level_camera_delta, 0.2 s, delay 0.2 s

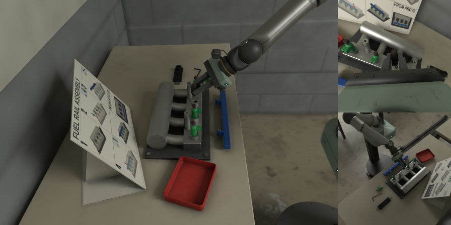R 48 586 843, -79 61 1, -26 -36 90, 20. Camera 729, -5 63 77, 100 8 0

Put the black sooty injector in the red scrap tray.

R491480416564432495480
